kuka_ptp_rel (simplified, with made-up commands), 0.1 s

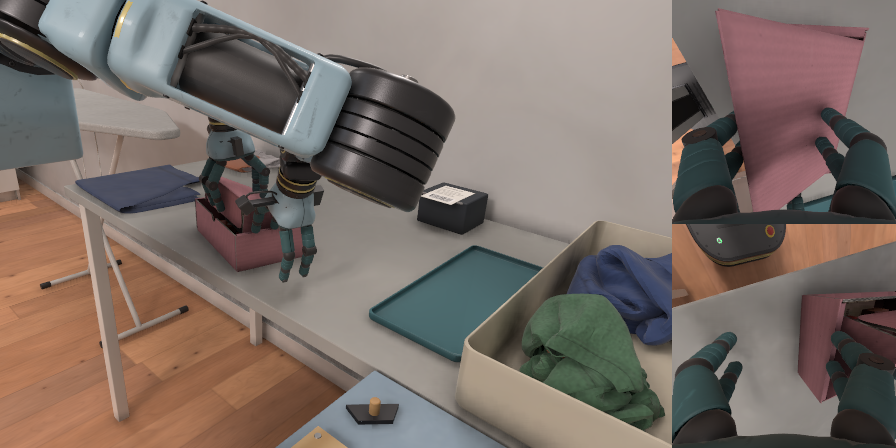R joints 55 59 -81 120 70 -59 -16, 396 -128 59, 10 37 -92, 23 89 39, 98, tips 19 -57 131, 19 57 131, -19 57 131, -19 -57 131. L joints 100 21 -117 104 86 -62 -111, 436 37 101, 12 -3 -99, 96 -25 13, 74, tips 19 47 132, 19 -43 133, -19 -43 133, -19 45 132. Torso joints 706. Base. Camera -97 -676 404, 70 60 -38, 67 -74 5

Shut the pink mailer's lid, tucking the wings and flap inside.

R: GRIP(83.5)
L: GRIP(76.1)
